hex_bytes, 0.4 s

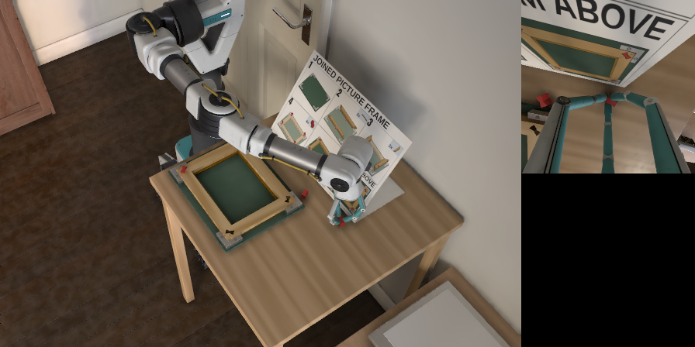R 235 1453 910, 0 100 0, 29 0 -96, 7, tips 0 -10 199, 10 5 199, -8 5 200. Base. Camera 2322, 1 81 59, 100 -1 0

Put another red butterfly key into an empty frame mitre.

7F78006D07FD81C801F238008797D07627A57B889F7AF7AD800800800
